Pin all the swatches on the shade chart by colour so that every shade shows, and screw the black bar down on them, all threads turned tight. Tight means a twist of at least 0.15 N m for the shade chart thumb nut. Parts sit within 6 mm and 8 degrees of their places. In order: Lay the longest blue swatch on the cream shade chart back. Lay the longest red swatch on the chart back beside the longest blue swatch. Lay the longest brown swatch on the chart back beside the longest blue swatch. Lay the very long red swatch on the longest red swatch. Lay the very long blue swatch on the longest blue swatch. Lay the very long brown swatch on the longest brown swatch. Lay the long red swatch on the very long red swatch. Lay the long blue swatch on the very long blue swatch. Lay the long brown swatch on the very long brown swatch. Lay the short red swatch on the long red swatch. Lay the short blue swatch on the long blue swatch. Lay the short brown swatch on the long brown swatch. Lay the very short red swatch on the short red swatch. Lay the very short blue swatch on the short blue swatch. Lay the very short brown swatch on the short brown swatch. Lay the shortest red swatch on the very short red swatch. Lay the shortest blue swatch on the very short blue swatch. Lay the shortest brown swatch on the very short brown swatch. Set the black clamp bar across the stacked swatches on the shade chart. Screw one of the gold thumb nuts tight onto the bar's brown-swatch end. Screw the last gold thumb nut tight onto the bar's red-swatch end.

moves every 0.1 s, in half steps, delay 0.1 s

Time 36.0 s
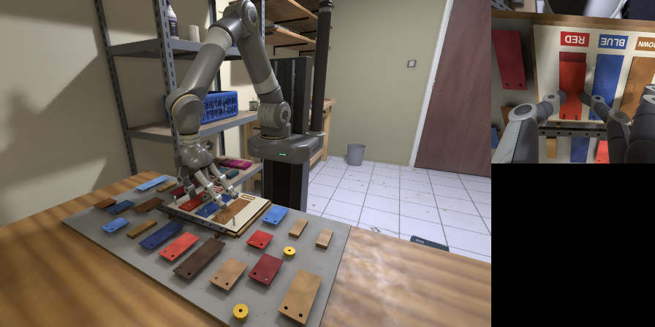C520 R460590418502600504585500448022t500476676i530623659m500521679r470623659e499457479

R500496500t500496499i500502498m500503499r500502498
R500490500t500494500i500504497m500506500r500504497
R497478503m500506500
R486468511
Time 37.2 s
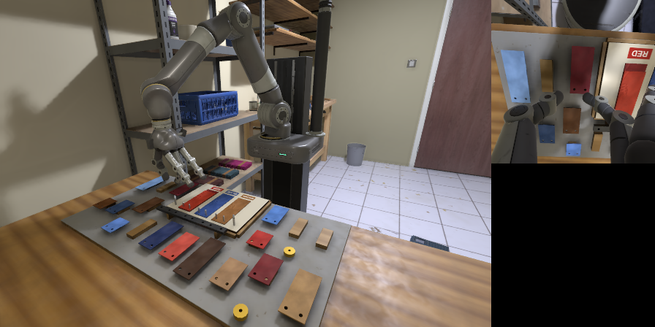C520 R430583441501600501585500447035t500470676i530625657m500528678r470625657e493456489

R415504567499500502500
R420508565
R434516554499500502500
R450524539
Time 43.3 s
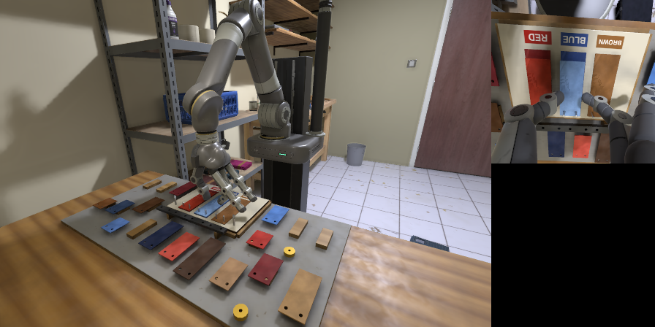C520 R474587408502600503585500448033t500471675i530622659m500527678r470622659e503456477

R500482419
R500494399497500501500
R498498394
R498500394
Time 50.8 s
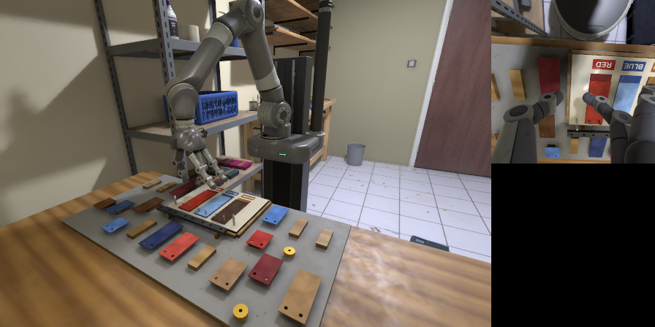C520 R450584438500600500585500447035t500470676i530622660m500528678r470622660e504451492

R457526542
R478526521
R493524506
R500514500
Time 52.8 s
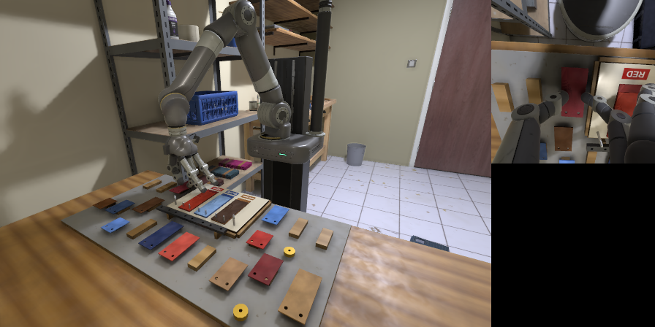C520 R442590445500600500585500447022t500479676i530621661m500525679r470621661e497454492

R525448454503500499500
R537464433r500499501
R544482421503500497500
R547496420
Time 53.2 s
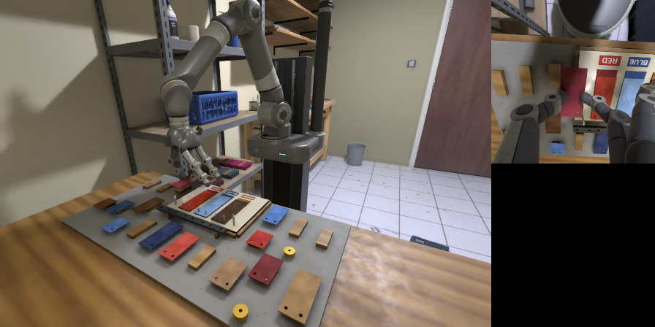C520 R449581434500600501585500447022t500478676i530619662m500524679r470622659e502452491

R544502423503500499500i500503497r500500499
R536508435
R529514450501500498500r500501499
R517518472r500499501
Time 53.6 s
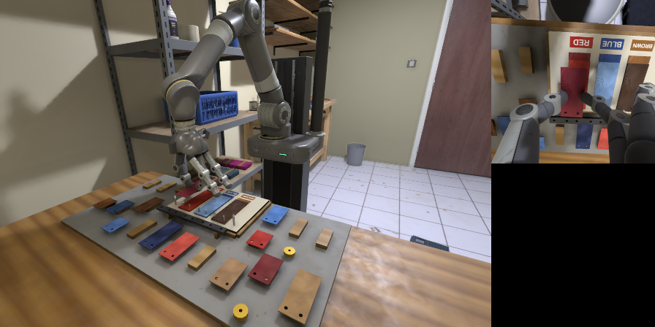C520 R458581418501600504585501447022t500478676i530617663m500524679r470621660e501454484

R505518489
R501510498
hold
hold
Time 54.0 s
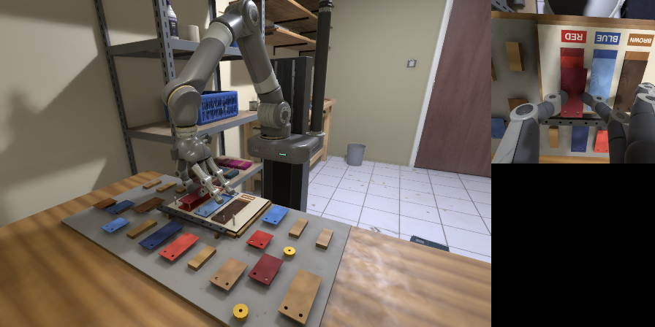C520 R459585416502600504585500447022t500478676i530617664m500524679r470620661e500456480

hold
R497506503
R496510505
R497510503
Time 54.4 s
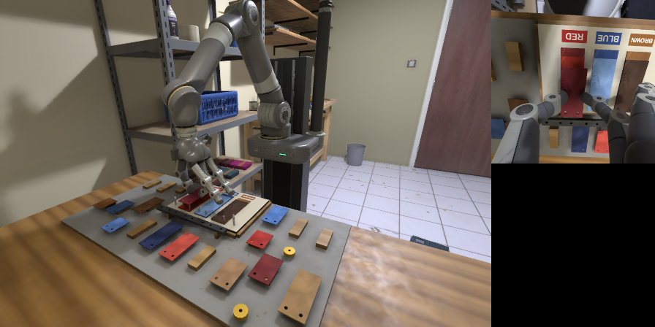C520 R459585416502600503585500447022t500478676i530617664m500524679r470620661e499456480

R499510502
R500512500
R500512500
R500512500
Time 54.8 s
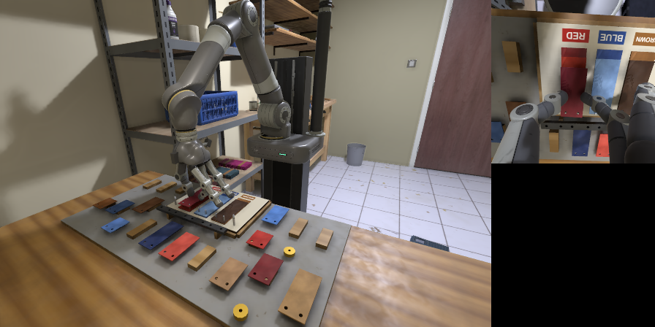C520 R458588416502600503585500447022t500478676i530617664m500524679r470620661e498457480

R500512500
hold
hold
hold
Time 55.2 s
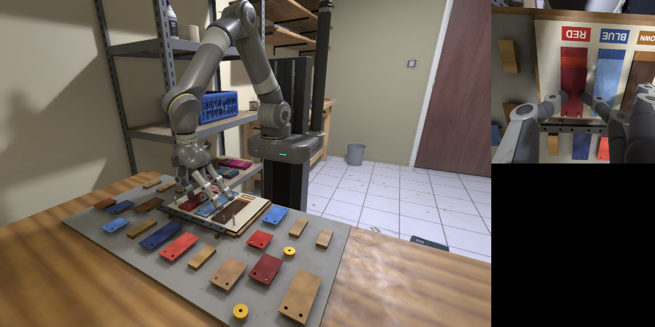C520 R458590416502600503585500447022t500478676i530617664m500524679r470620661e497458479

Rt500500499i500503497m500497499r500501500
R500498500t500497499i500506494m500500499r500502498
R500496500t500493500i500508493m500503500r500504497
R500492500t500492500m500504499r500504497
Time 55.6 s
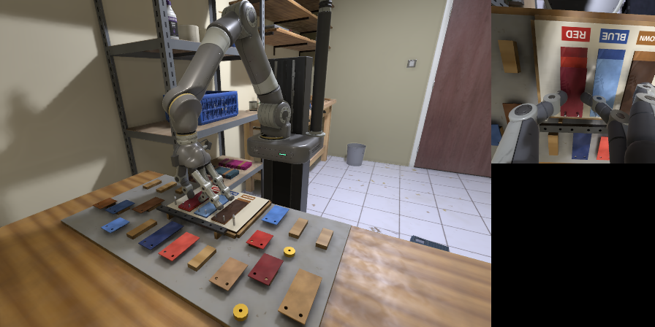C520 R458589416502600503585500447024t500477676i530616664m500524678r470621660e497458479

R498478495m500504500
R494468484t500497500
R484472453i500505496
R472482421497500501500
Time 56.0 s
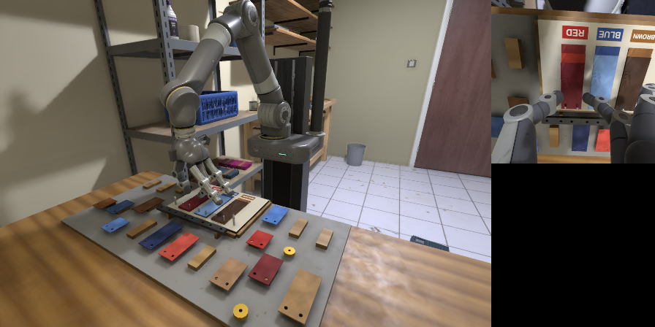C520 R457584414502600503585500447034t500470676i530621660m500528678r470623658e499457480

R464494405
R461498401497500501500i500501499r500502498
R462504399497500503500
R464510405
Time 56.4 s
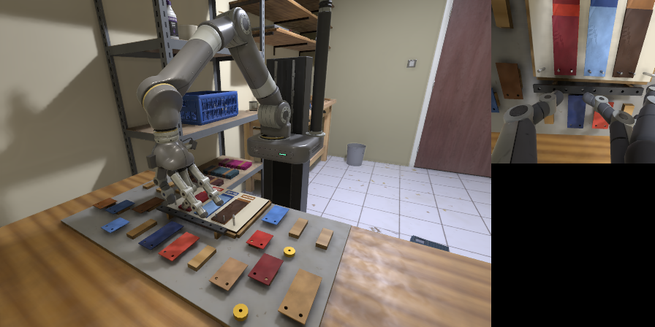C520 R450583393501600502585500447034t500470676i530625657m500528678r470623658e492465469

R473520424497500503500
R480528443
R489530471
R495526491
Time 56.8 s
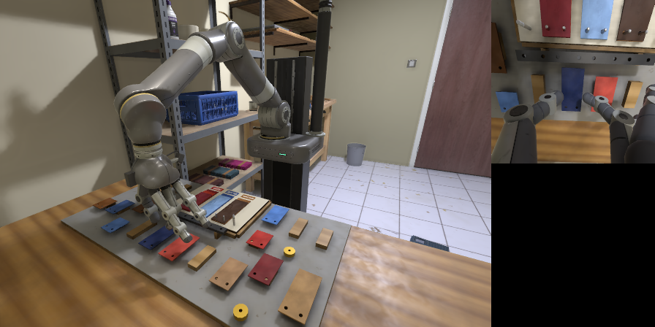C520 R444588377500600501585500447034t500470676i530625657m500528678r470623659e486476457

R499514502
hold
R500500500
hold
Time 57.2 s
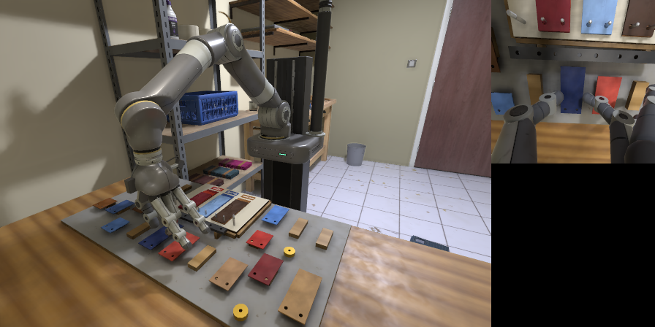C520 R444590377500600500585500447034t500470676i530625657m500528678r470623659e485478456

hold
R500506500
R500512500t500504500m500496500r500502498
R500512500t500505500m500495500
R500508500t500505500m500495500
R502504501t500505500m500495500
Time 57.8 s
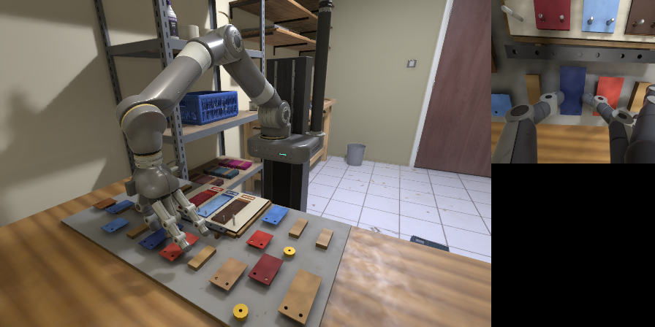C520 R444592377500600500585500447029t500472676i530625657m500525678r470622659e485479455

Rt500505500m500495500
Rt500505500m500499500
Rt500501499m500498499
R500498500i500498502r500501499
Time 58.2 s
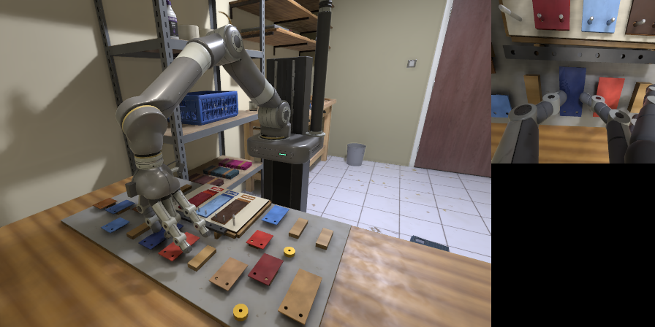C520 R444593377500600500585500447023t500476676i530625657m500522679r470622659e485479455

R500492500i500497502
R501474503r500501499
R506460507
R527450528t500501500i500499501
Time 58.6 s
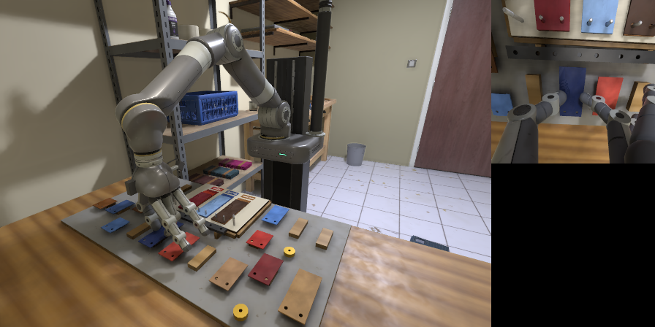C520 R444590377500600500585500447023t500476676i530621660m500522678r470621661e486478456

R549450551503500499500
R564464566
R572484574503500497500
R575496578
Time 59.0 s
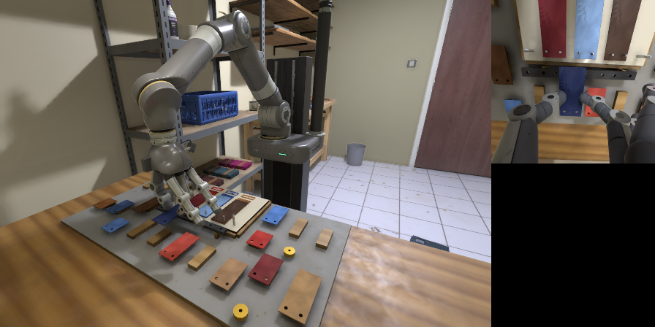C520 R453581387500600500585500447024t500475676i530621660m500522678r470620661e493467465

R572502574503500497500
R563508566
R549512551503500497500
R530516531
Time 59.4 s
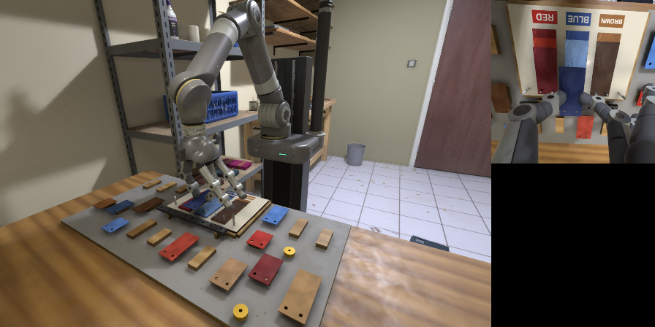C520 R469581403501600502585500447024t500475676i530621660m500522678r470620661e502457476

R512518512
R503514503
hold
hold
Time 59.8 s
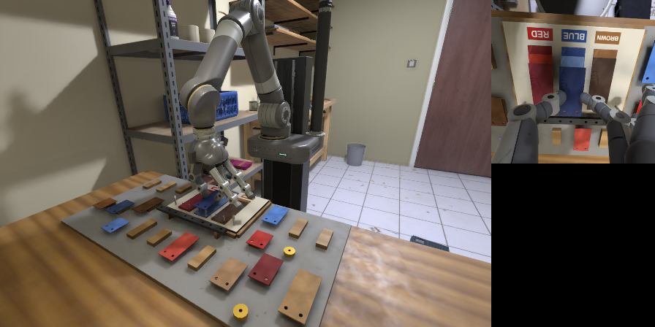C520 R473584407502600503585500447024t500475676i530621660m500522678r470620661e504456477

hold
R500504500
R500506500
R500508500
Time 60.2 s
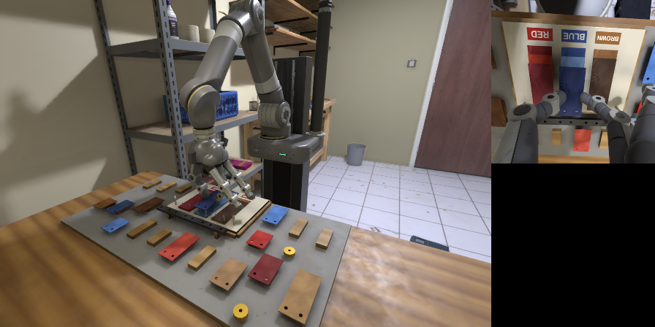C520 R473585407502600503585500447024t500475676i530621660m500522678r470620661e503456477

R500510500
R500512500
R500514500
R500514500
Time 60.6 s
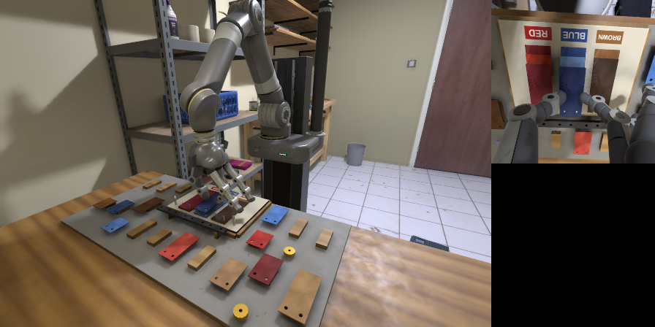C520 R473587407502600503585500447024t500475676i530621660m500522678r470620661e503457476

R500512500
R500508500
hold
hold
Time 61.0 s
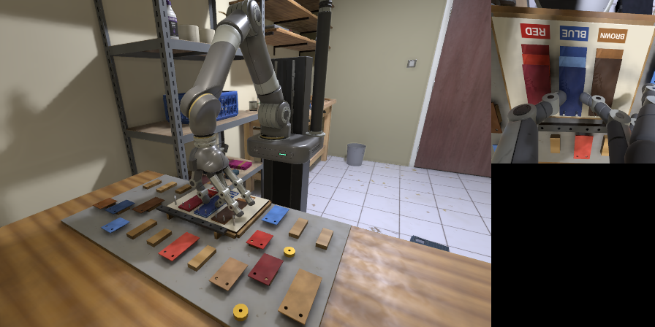C520 R473590407502600503585500447024t500475676i530621660m500522678r470620661e502458475

hold
R500498500t500501500
Rt500498500i500502499m500501500r500504496
R500496500t500496500i500504497m500505500r500505496
